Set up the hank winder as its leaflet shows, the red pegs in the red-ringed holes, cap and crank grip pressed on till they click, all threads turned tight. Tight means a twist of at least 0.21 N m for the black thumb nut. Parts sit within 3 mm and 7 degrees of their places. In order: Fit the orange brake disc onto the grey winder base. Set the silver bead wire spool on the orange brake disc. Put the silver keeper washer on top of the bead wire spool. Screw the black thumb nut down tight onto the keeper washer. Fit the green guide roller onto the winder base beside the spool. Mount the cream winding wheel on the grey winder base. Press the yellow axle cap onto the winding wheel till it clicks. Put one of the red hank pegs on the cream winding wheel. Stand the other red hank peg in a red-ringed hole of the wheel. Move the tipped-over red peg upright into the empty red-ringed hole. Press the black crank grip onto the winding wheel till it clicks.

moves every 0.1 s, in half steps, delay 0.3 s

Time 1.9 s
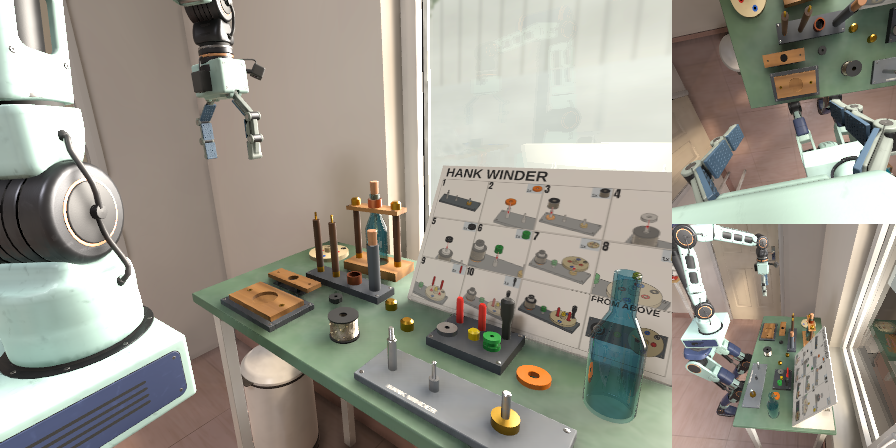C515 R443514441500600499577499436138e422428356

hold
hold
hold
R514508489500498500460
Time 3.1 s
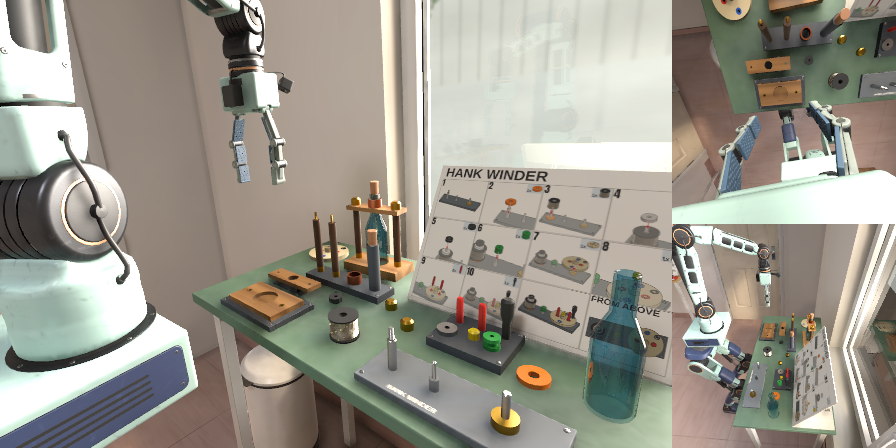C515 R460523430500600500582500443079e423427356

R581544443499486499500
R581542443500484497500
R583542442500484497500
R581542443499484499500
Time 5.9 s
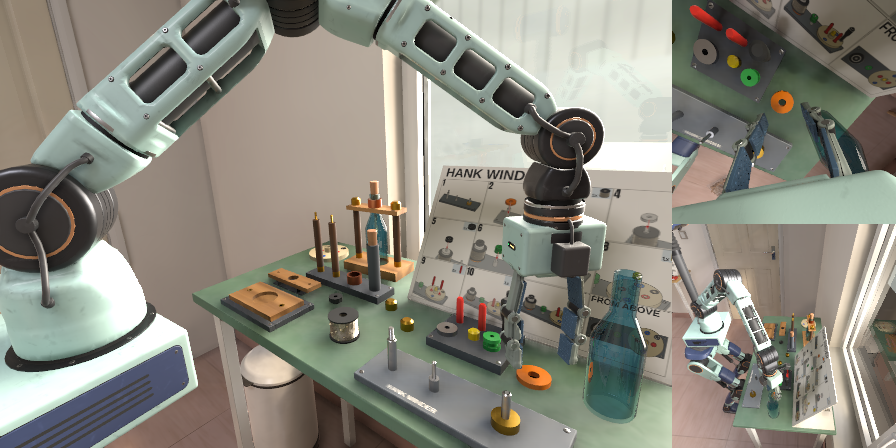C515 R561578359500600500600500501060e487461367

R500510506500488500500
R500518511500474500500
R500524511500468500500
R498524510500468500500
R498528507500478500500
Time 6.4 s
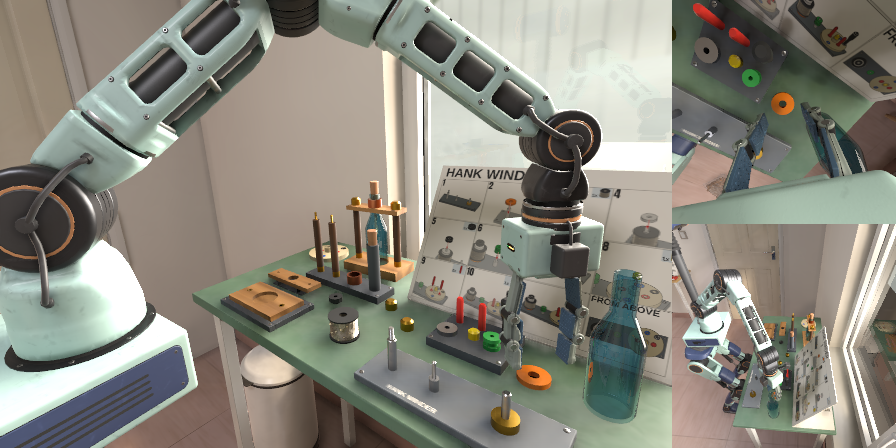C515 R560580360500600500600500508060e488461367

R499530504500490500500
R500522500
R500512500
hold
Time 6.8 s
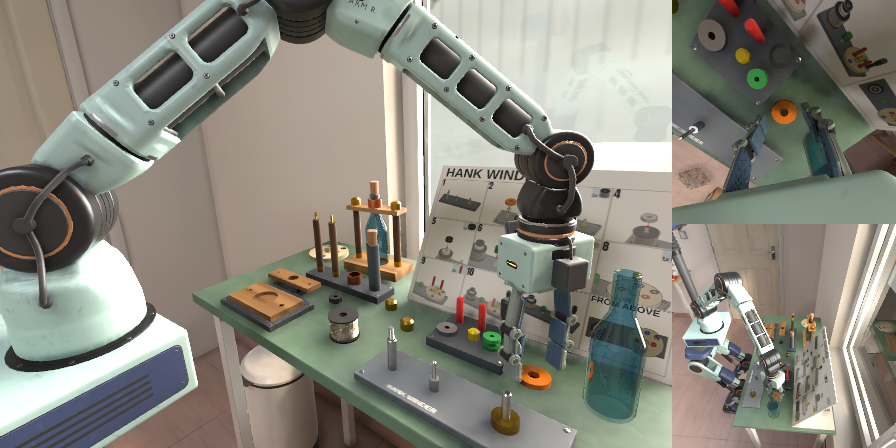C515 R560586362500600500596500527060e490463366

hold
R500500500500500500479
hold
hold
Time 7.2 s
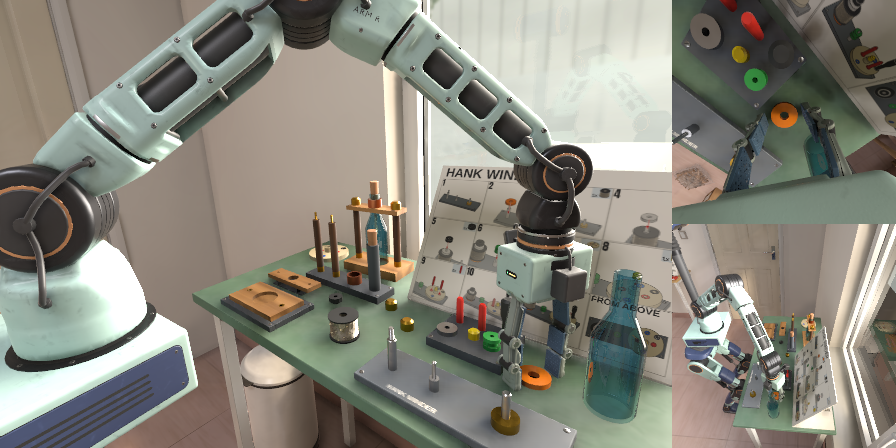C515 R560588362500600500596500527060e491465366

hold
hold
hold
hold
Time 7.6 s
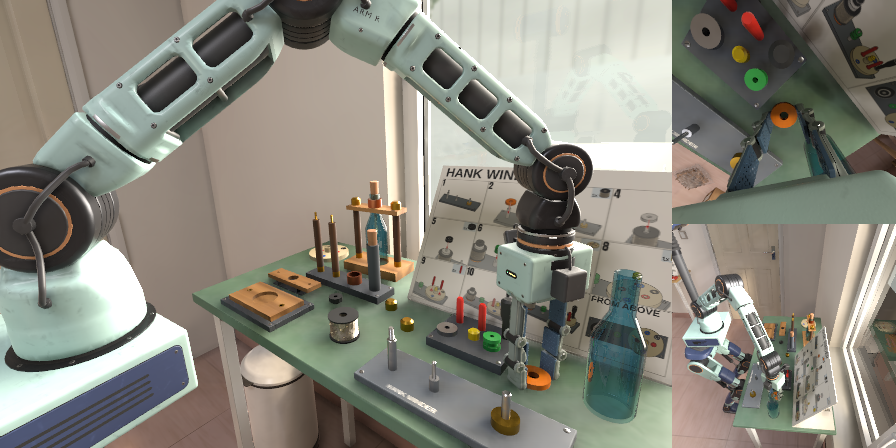C515 R560588362500600500596500527042e491465366

hold
R500480500
R497454500499504499500e480478508
R486426503499514499500e463460511
R472410505500522500500e450446509
R448414506501528501500
R425430509500534503500
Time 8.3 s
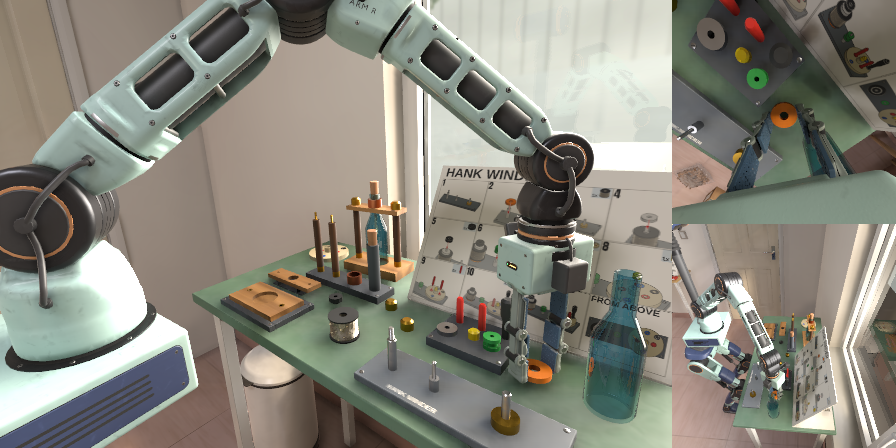C515 R560583362500600500597500526042e489463367

R405454512499536501500
R397476511499536501500
R391490511499536501500
R392498513500534503500
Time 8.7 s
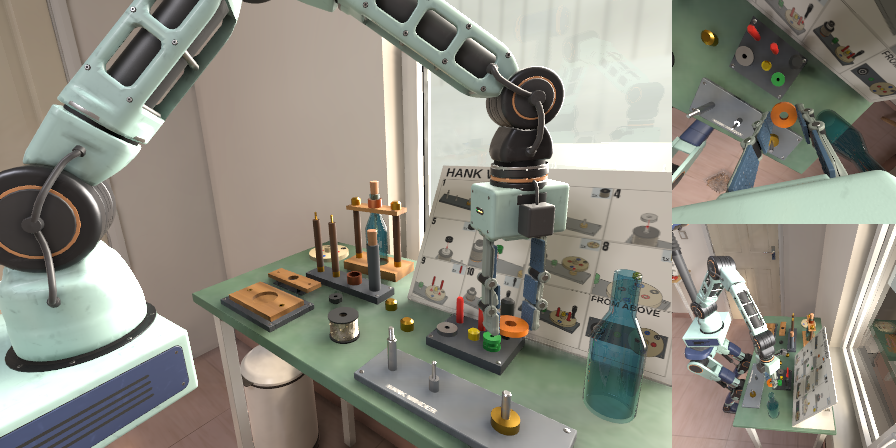C515 R549566364501600500600499505042e475449368

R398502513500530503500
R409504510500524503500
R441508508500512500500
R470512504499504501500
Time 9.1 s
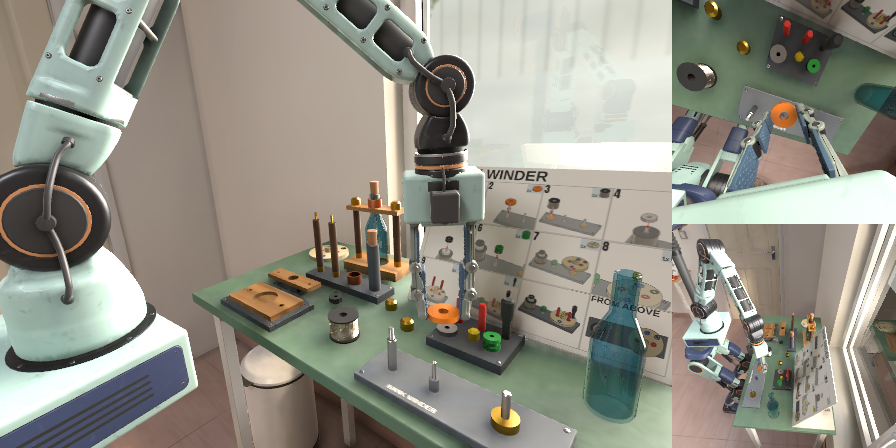C515 R526562367501600500598499479042e457438368

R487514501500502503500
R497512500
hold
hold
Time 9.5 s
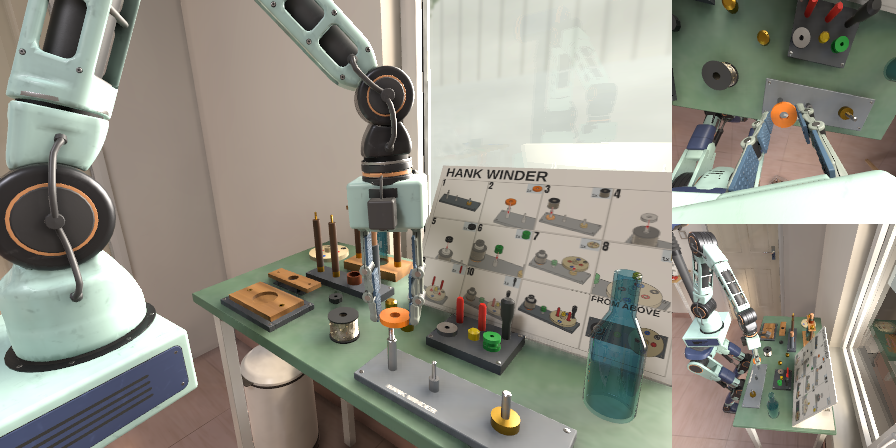C515 R512564368501600499595499468042e448434366

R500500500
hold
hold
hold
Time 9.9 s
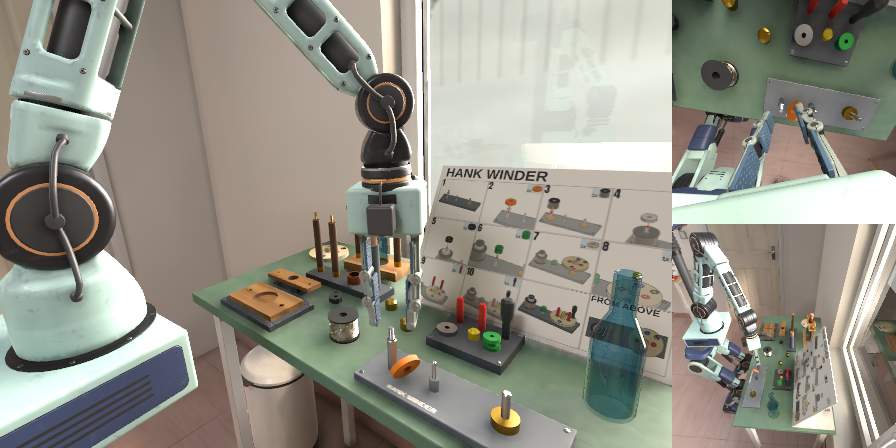C515 R512566368500600500594500467039e449434367

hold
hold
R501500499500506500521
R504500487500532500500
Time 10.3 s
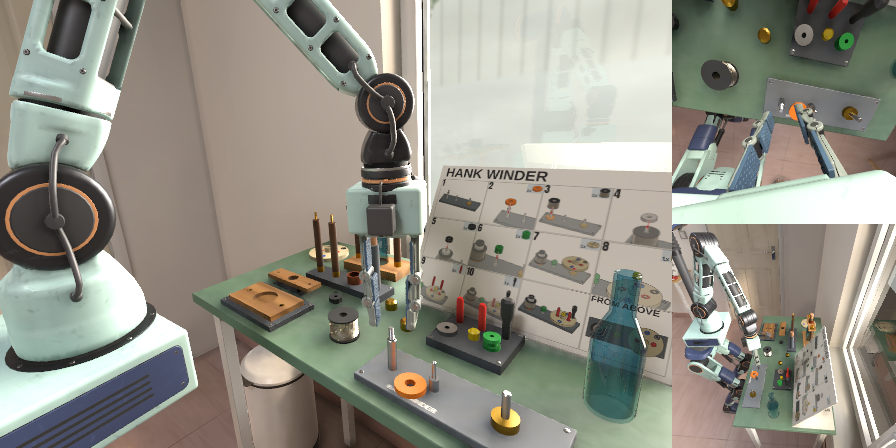C515 R512566368500600500594500467039e449434367

R507500479500560500500
R509500475500578500500
R507502476500584500500
R507504479500586500500
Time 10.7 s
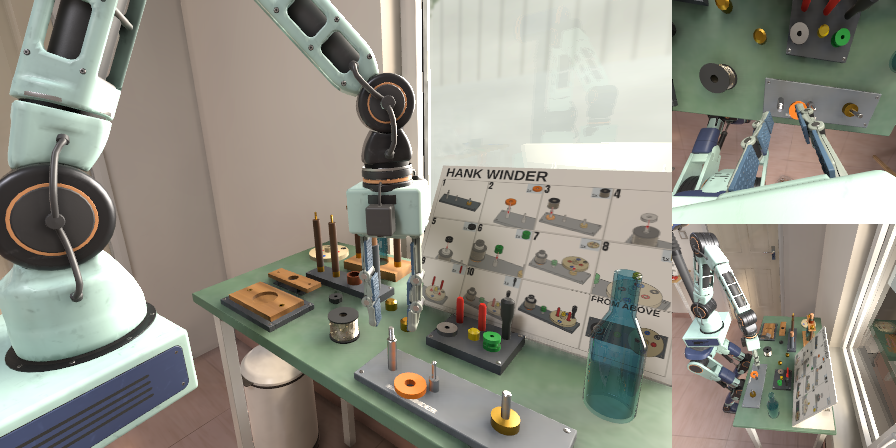C515 R512566367500600500591500458046e450434367

R509508480500588500500
R507514485500586500500
R504520487501586499500e517516531
R503528489501582499500
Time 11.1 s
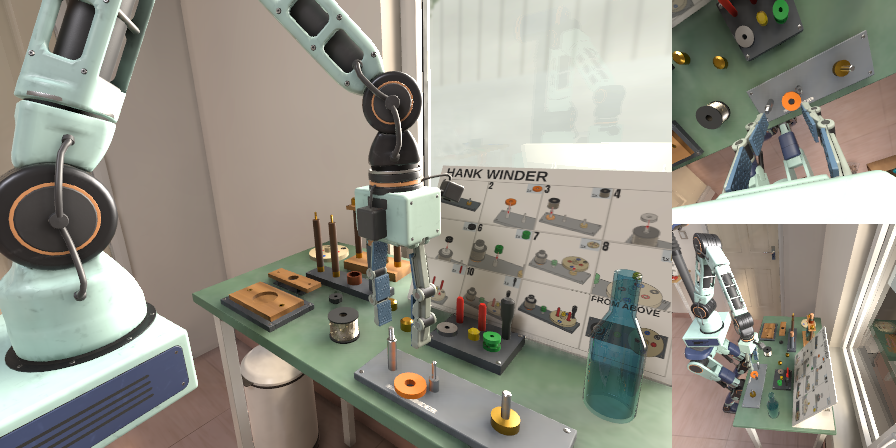C515 R514566362500600500549500413060e451435369

R503534492500574500500
R503540494500546500500
R500542497500514500500
R499532499
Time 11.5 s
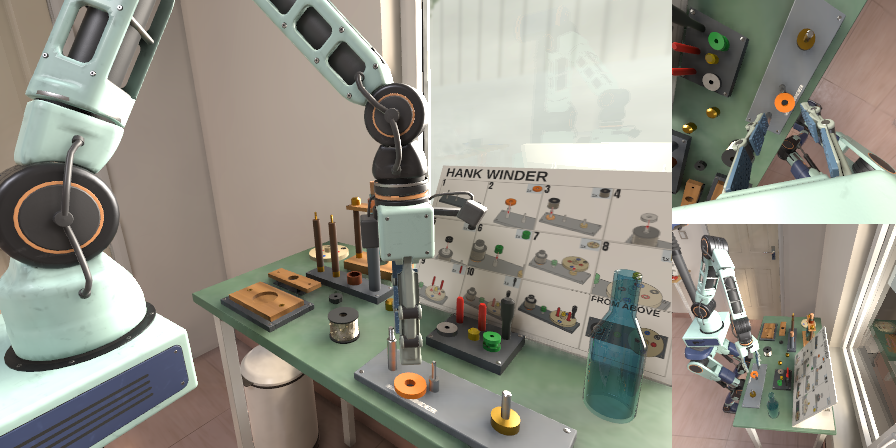C515 R515570359500600500487500401060e455439376

R500516500
R500504500
hold
hold
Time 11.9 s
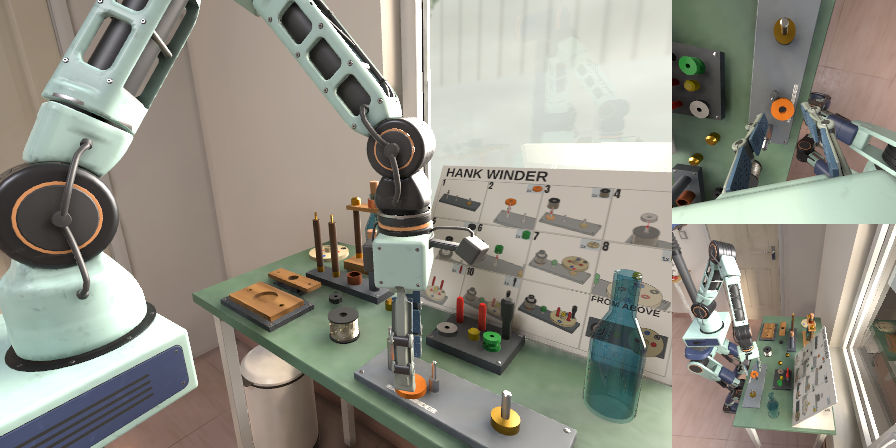C515 R515578358500600500467500406060e461443379

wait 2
R500512503
R501526504
R500528503
R501520501
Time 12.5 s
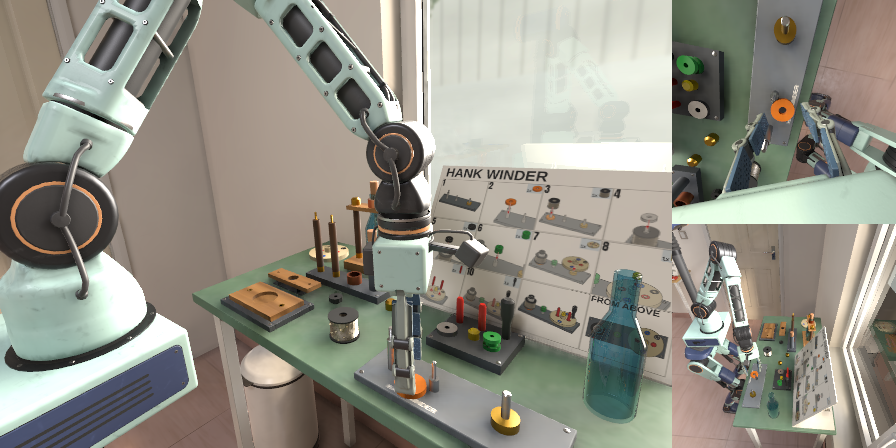C515 R515579358500600500467500405060e461443379

R500512500
R500508500
hold
hold
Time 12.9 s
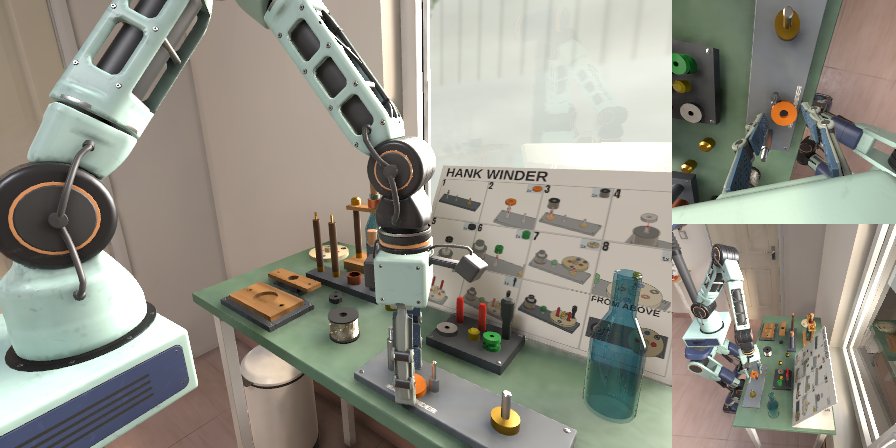C515 R516584359500600500468500405060e465446380

R500500500500502500479
hold
hold
hold
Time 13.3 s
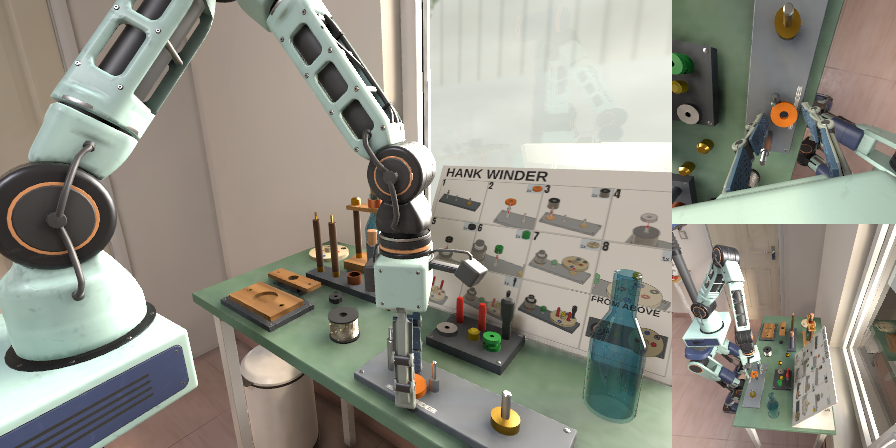C515 R516585359500600500468500405060e465446380

hold
hold
hold
hold
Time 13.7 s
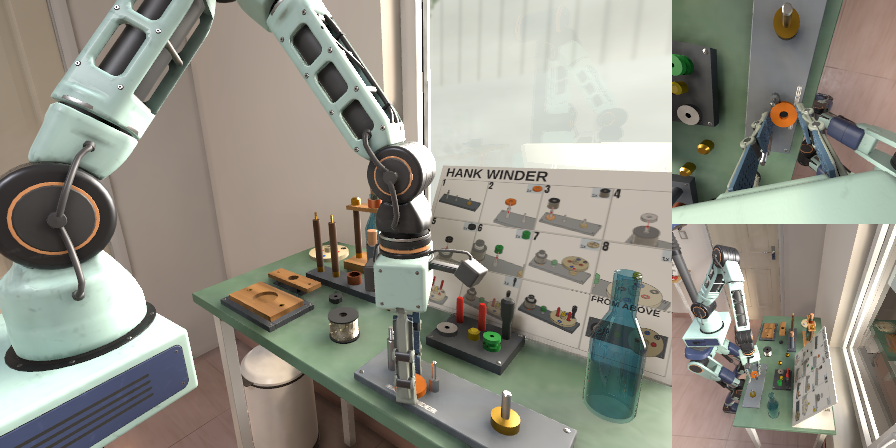C515 R516585359500600500467500406042e465446380

R500478500
R500456500500496500500
R499436501500484500500
R499428504500472500500
R496430510500464500500
R491442517499462501500
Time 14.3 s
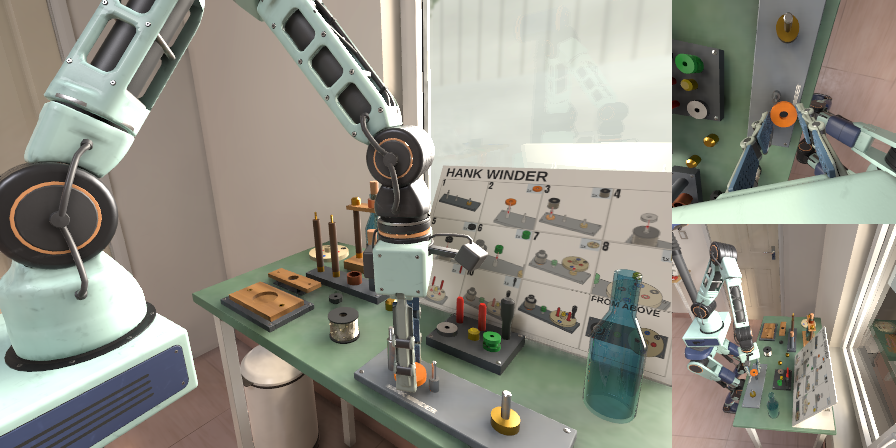C515 R515579359500600500469500405042e462444379

R485462531499464501500
R481478544500468500500
R483496539500476500500
R487510527501488501500
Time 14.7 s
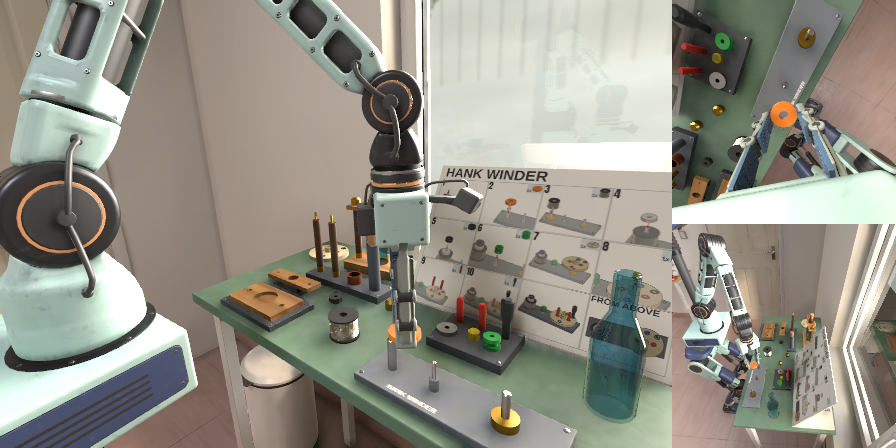C515 R514564363500600500499500400042e449435373

R494516514501496501500
R499512504
hold
hold
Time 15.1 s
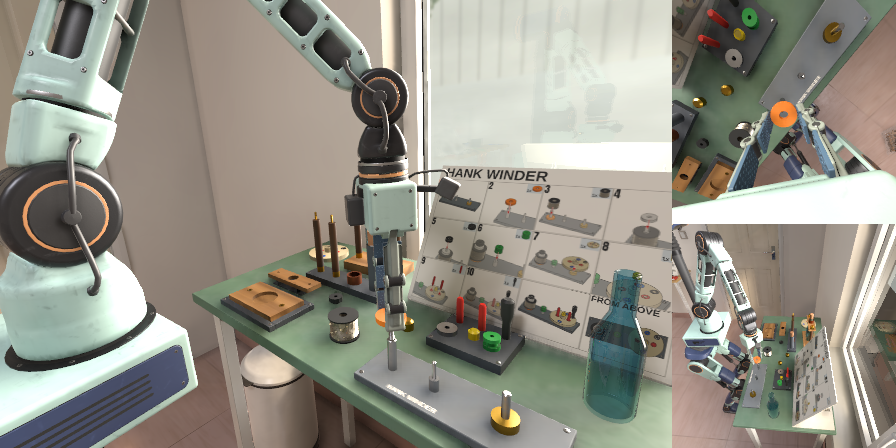C515 R511565369500600500510500401042e447435373

hold
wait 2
R499512501
R500524503
R501530501
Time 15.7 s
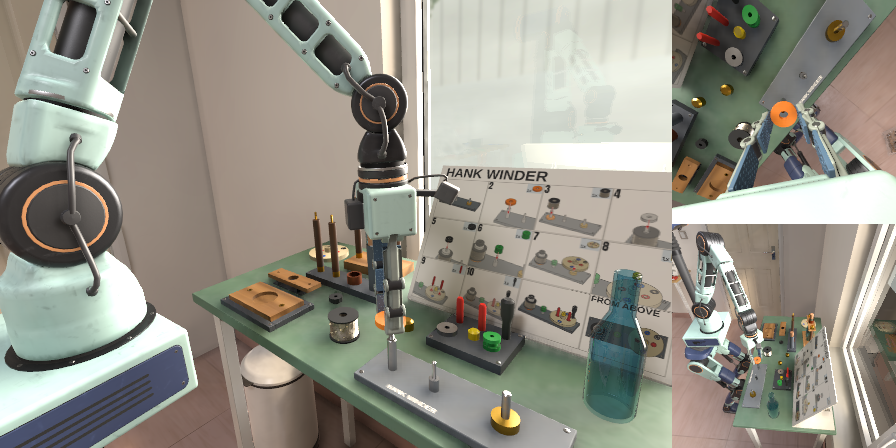C515 R511566369500600500510500401042e447435373

R500530500
R499530499e517514517
R500530500
R500530500
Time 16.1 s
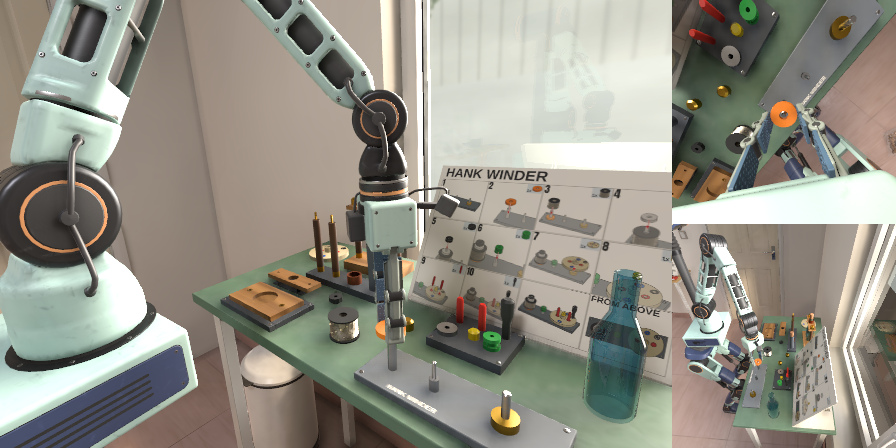C515 R511571370500600500510500401042e450437375

R500530500
R500530500
R500528500
R499526499
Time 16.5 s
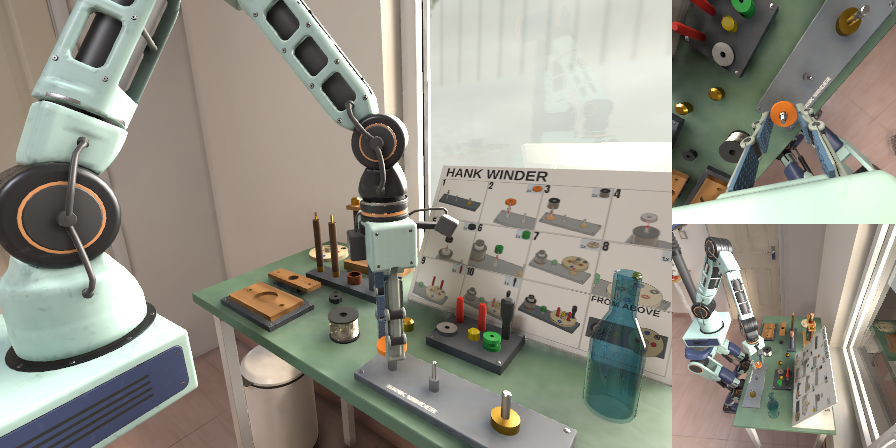C515 R511577370500600500510500401042e454440378

R500524500
R500516500
R500508500
R500504500
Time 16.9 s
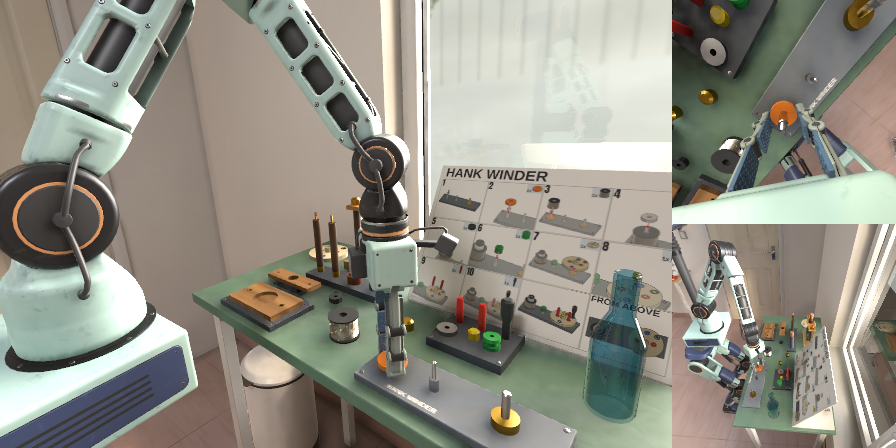C515 R511583370500600500510500401042e459443380

hold
hold
hold
R500502500500500500511
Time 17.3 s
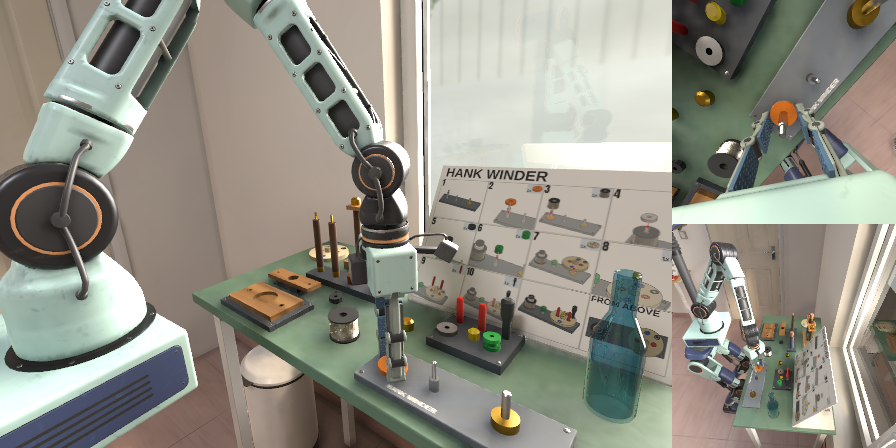C515 R511585370500600500510500401042e461444380

hold
hold
hold
hold
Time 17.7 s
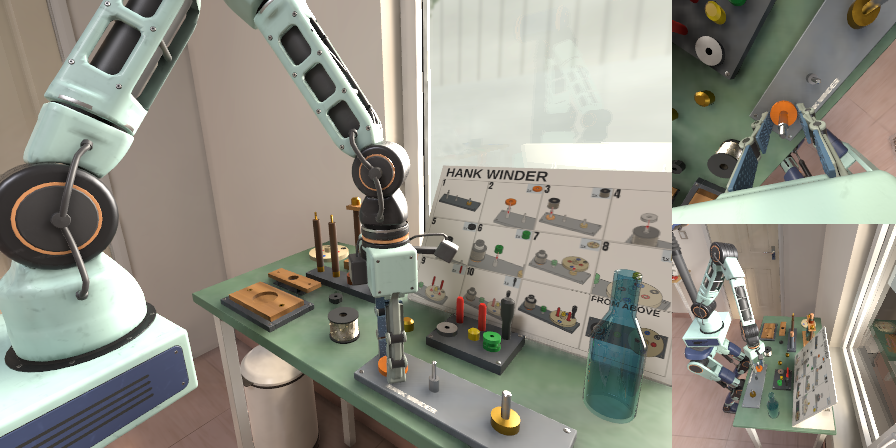C515 R511585370500600500510500401049e461444380

hold
R500482500
R500462500
R499438501
R497428503
R480440511
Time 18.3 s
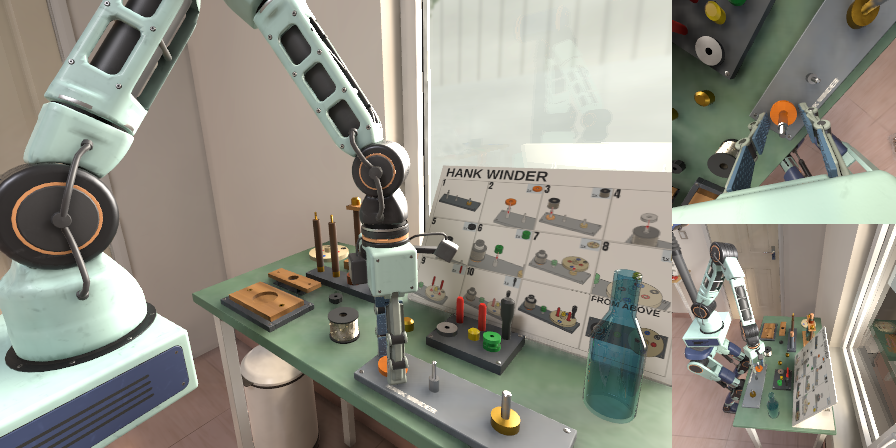C515 R511584370500600500510500401053e460443380

R460460522499498501517
R439484537499496501500
R429500553500494500500
R438508571500492500500
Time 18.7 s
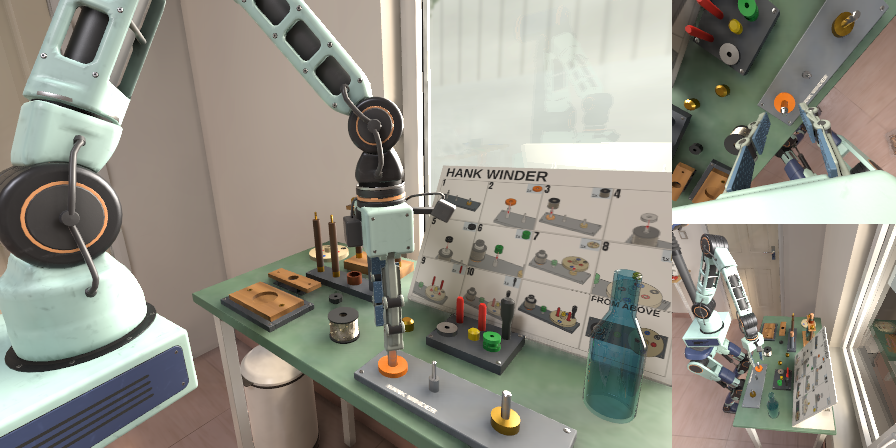C515 R509570371500600500510500401053e449436376

R458510586500490500500
R479512587500492503500
R492512578501494501500
R498512549
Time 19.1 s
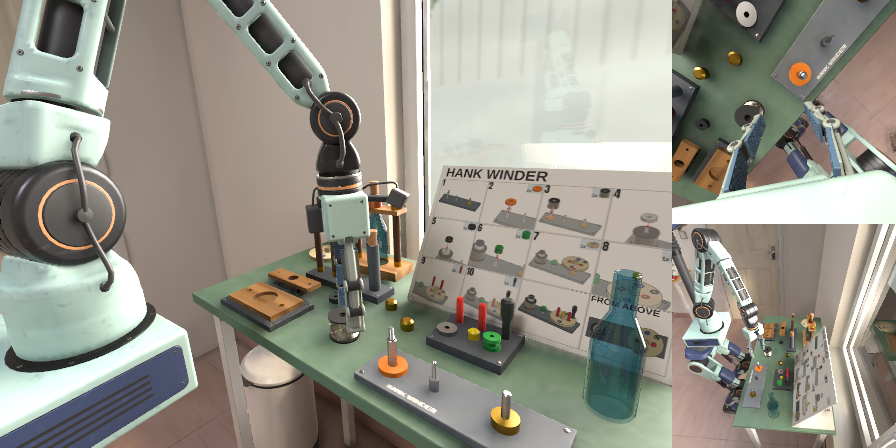C515 R496569382501600500515500401070e438433373

R500514523
R501514507
R501510501
R500504500
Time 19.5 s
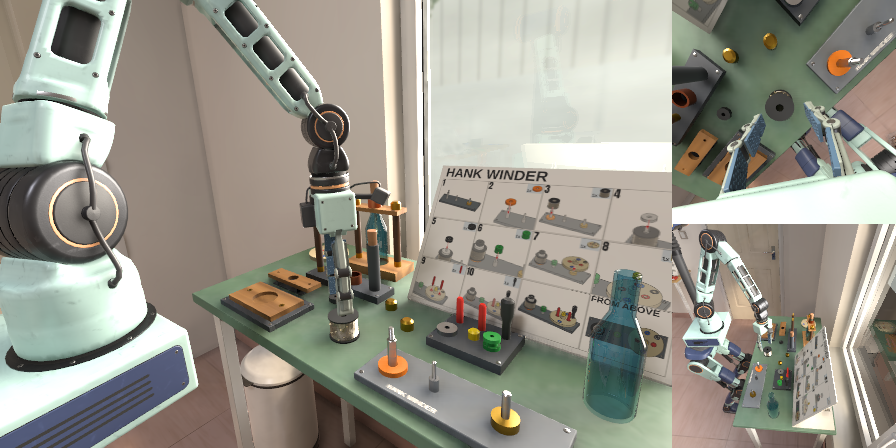C515 R493571397501600499519499402070e438435381

hold
hold
hold
hold
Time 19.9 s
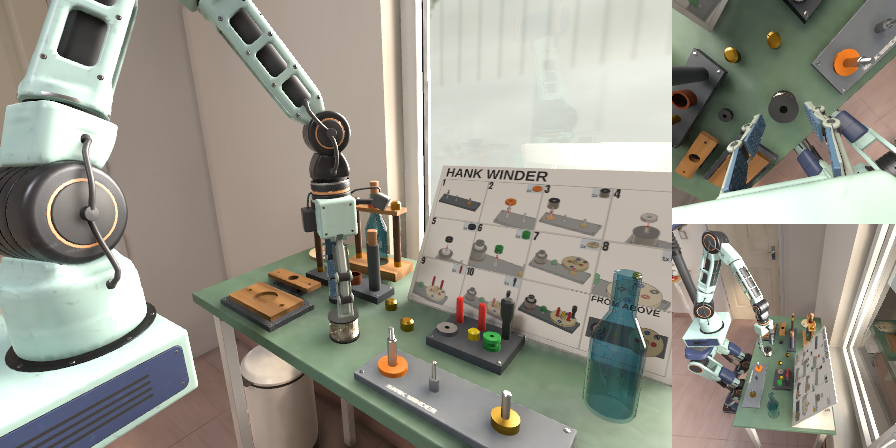C515 R493574398500600500519500402070e439436383

R500518500
R501534501
R503538500499500501500e521520530
R500532500e517518526
R500522500
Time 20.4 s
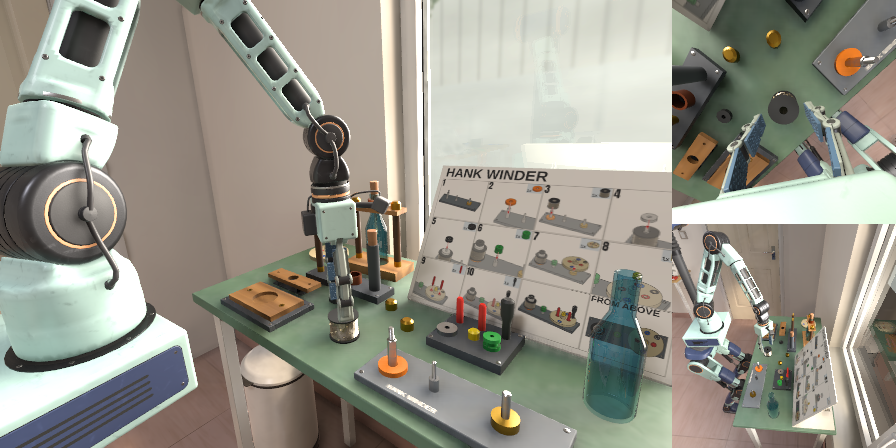C515 R493577398500600500519500402070e441438385

R500512500
R500504500
hold
hold
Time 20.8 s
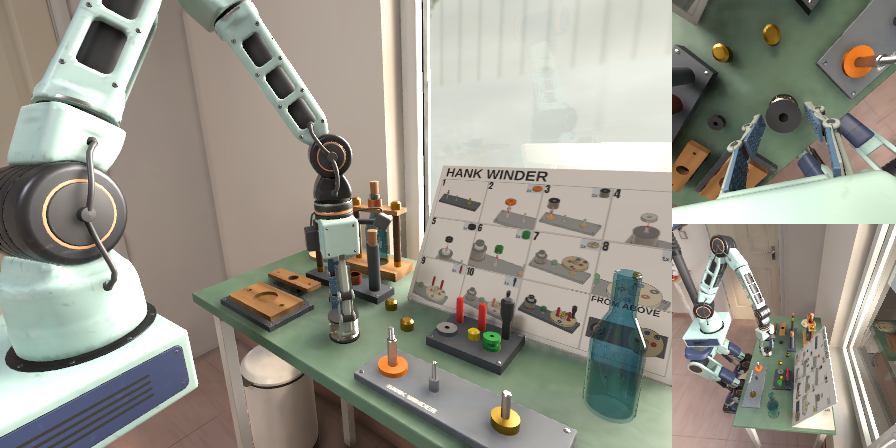C515 R493582398500600499519500402070e444440389

R500500500500500500479
hold
hold
hold
hold
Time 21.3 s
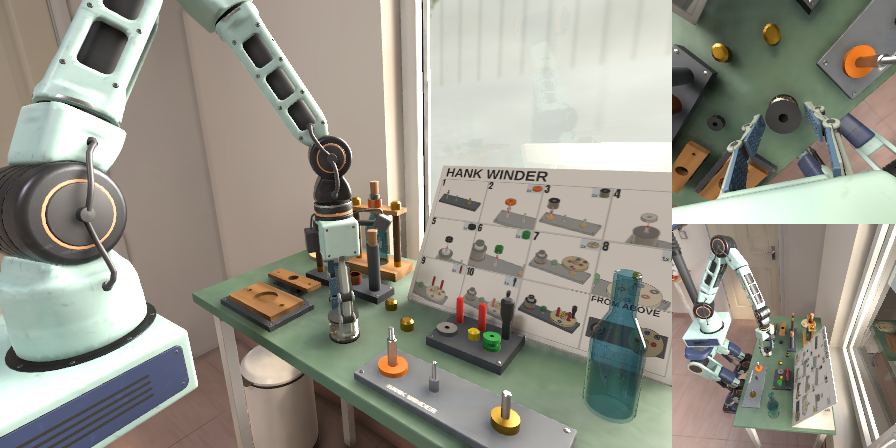C515 R493583398500600500519500402064e444441389

hold
R500480500
R501456499
R504426493500498500500
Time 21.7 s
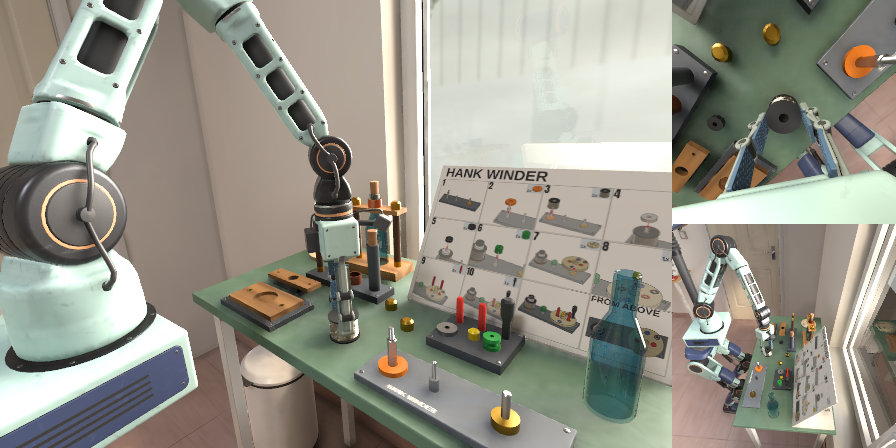C515 R493583398500600500519500402053e444441389

R512408483500496500500
R523408464500494500500
R536424442500494500500
R546454424500494500500
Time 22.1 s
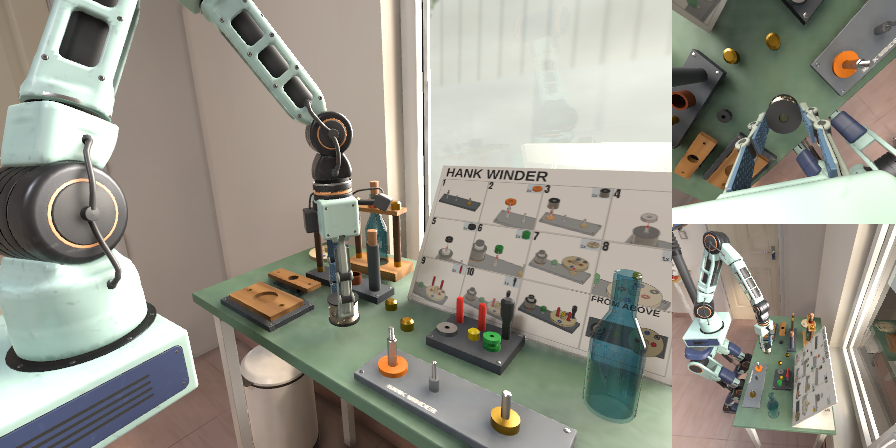C515 R494571397500600500520500402053e439437383

R553480414500494500500
R552496416499494499500
R546502424497496500500
R530508451
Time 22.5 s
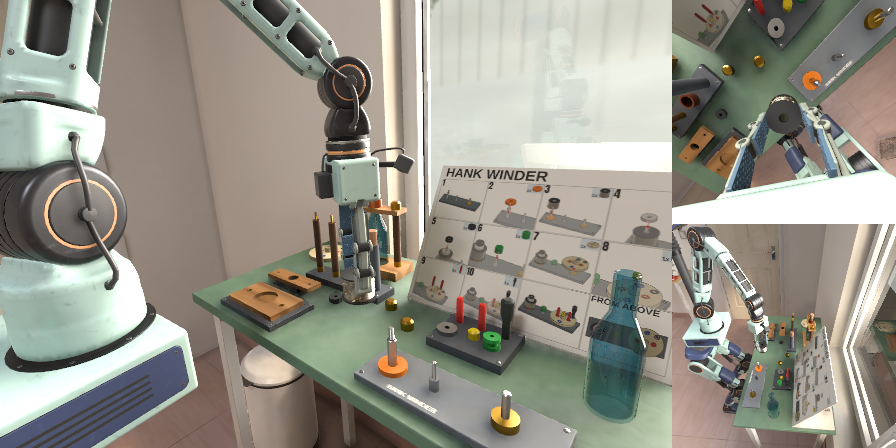C515 R502557384500600501525501403053e436431370

R517514475
R506512492
R501508499
R500504500
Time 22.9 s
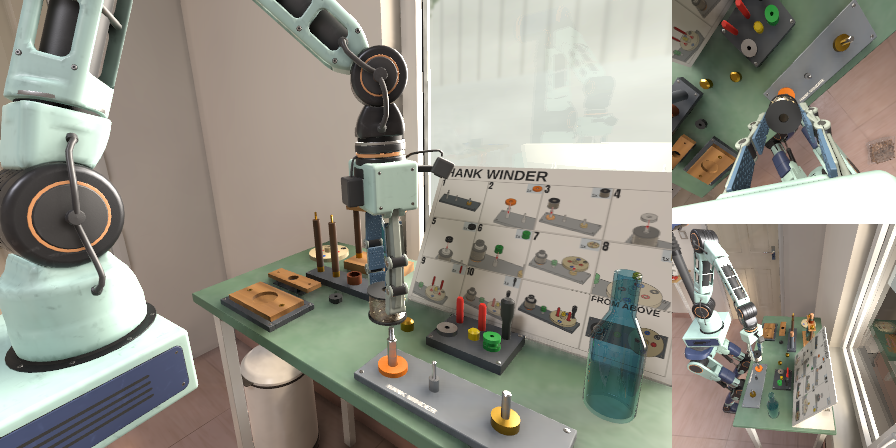C515 R510559370499600500527501404053e442433370

hold
hold
hold
hold
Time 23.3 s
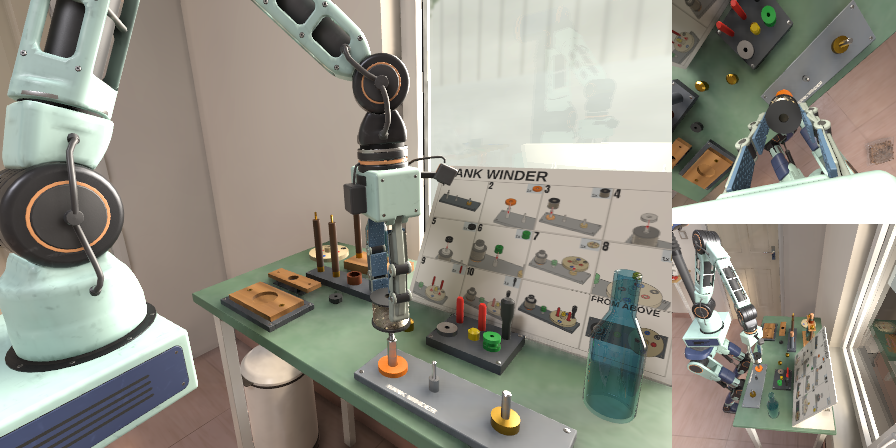C515 R511560370500600500527500404053e444434371

R499512499
R499524499
R499532499
R499532501
R500530500
R500530500
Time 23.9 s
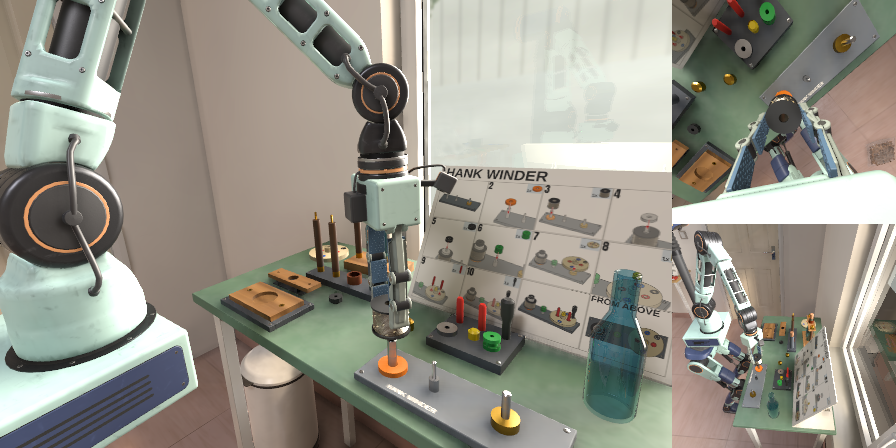C515 R511565369499600500527500404053e447435373

R500532500e520514517
R500532500e520514517
R500530500e520512512
R499526499e517510509
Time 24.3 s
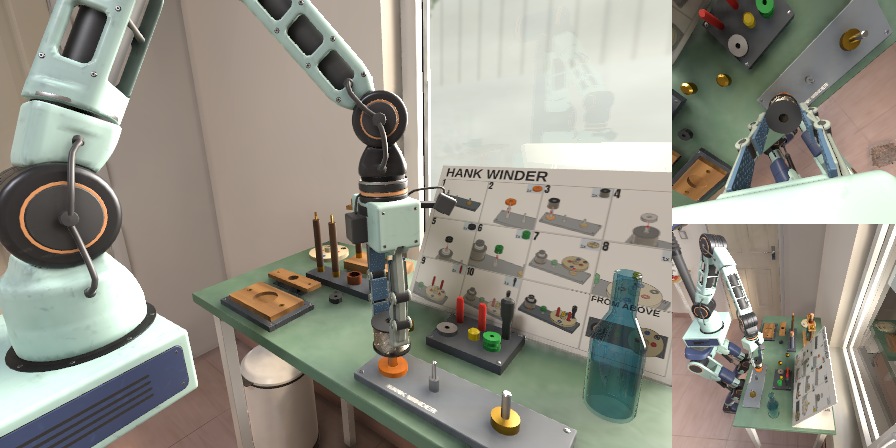C515 R511571370500600500527500404053e450437375

R499516499
R499510501
hold
hold
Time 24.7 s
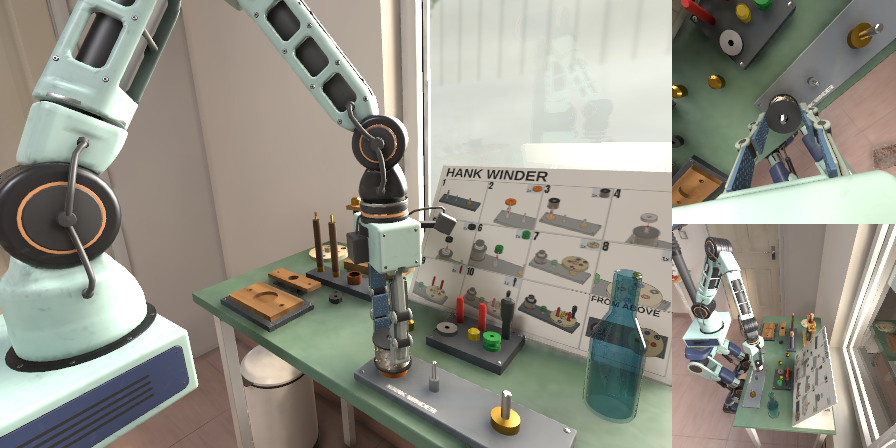C515 R511577370500600500527500404053e455440378

hold
R500500500
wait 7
R500500500500500500512
hold
hold
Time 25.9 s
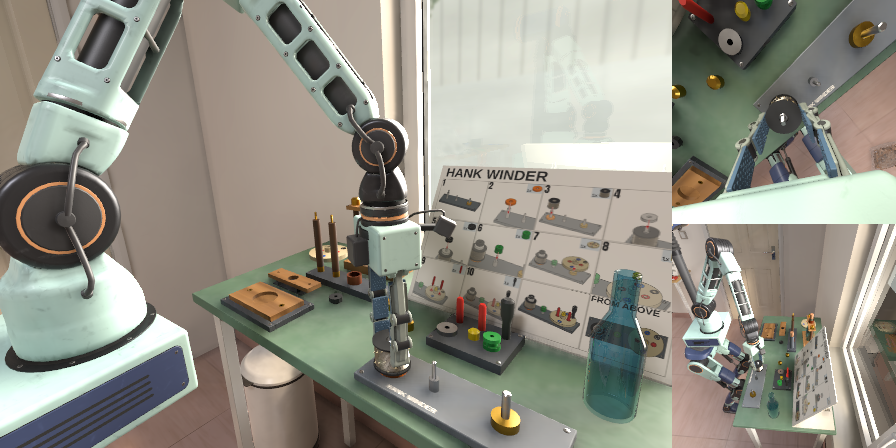C515 R511578370500600500527500404053e455440379

hold
hold
hold
R500482500
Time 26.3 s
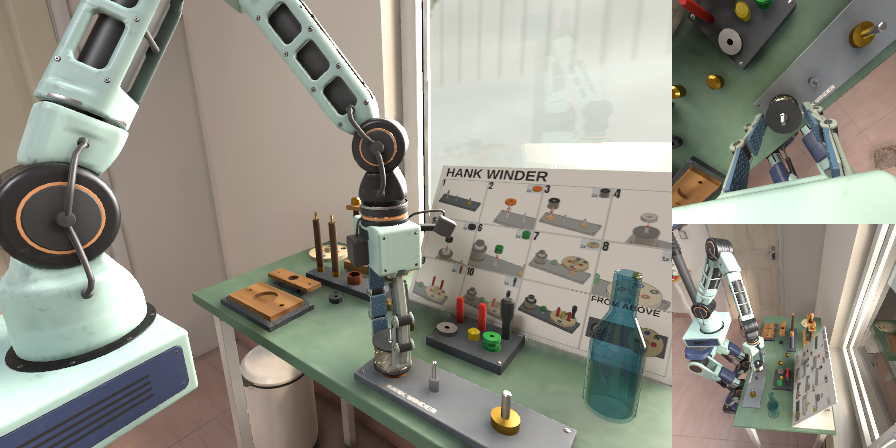C515 R511578370500600500527500404065e455440379

R500464500
R506456506
R518460513500500500479
R541472533
R563488550
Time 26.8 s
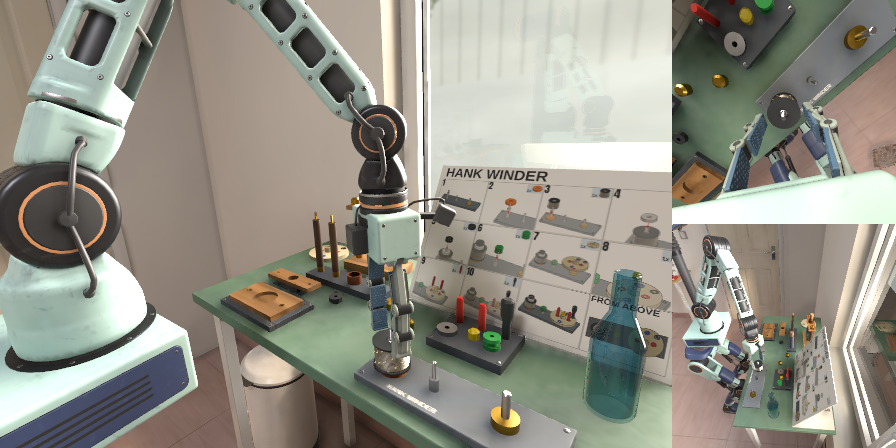C515 R511573370500600500527500404065e453439377

R577500562
R578506563
R574520559501498499500
R560538547
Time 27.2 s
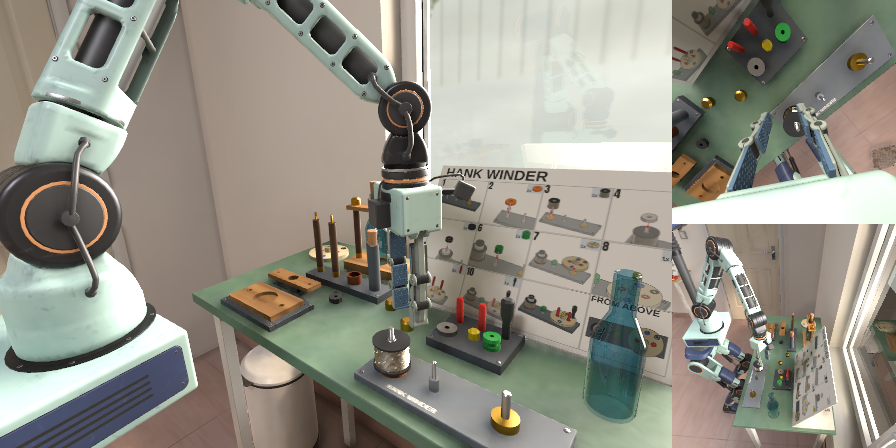C515 R521567378500600500527500404044e453440380

R539546529
R517542512
R503528503
R500516500e503508509
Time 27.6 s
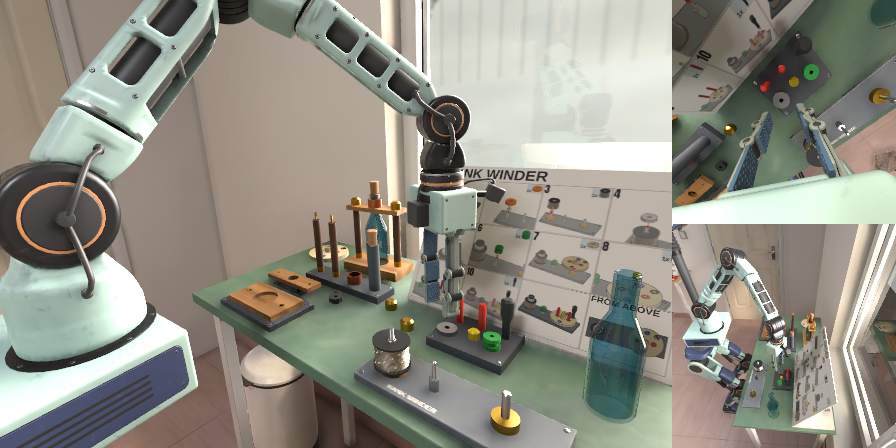C515 R536573389499600499528500404044e464450389

hold
hold
hold
hold
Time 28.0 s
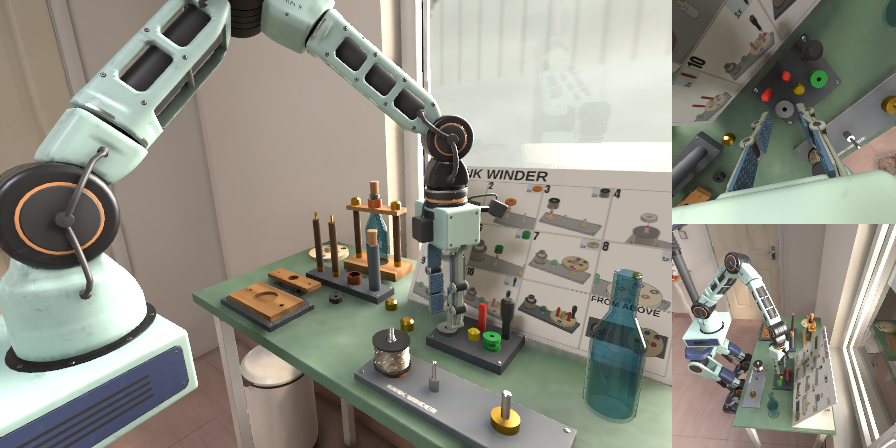C515 R537578390500600500528500404044e468454391

hold
R501512499
R503524497
R503524497
R501518499
